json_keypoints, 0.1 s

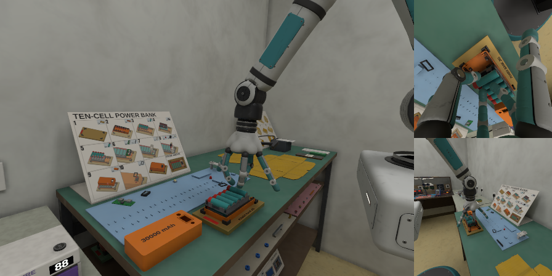R 446 -13 84, 4 5 -100, 13 99 6, 26, tips 0 -21 146, 101 -32 140, 13 18 147, -12 17 146, -100 -33 139. Base. Camera 221 526 305, 53 -83 -16, -84 -54 3
{"arm": {"points": [441.2, -19.5, 203.9, 443.5, -36.3, 82.9, 449.4, 9.4, 85.5], "thumb": [0.0, -20.6, 146.2], "index": [100.6, -32.4, 139.6], "middle": [12.8, 17.7, 146.6], "ring": [-12.5, 16.6, 145.9], "little": [-100.5, -32.7, 139.0]}, "base": [0.0, 0.0, 0.000]}

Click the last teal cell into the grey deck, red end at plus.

{"arm": {"points": [446.9, -20.8, 201.7, 443.2, -43.0, 81.7, 449.4, 2.3, 81.8], "thumb": [0.0, -21.2, 145.8], "index": [108.6, -35.4, 133.1], "middle": [12.4, 17.5, 146.6], "ring": [-12.6, 16.7, 146.9], "little": [-110.4, -36.2, 131.0]}}
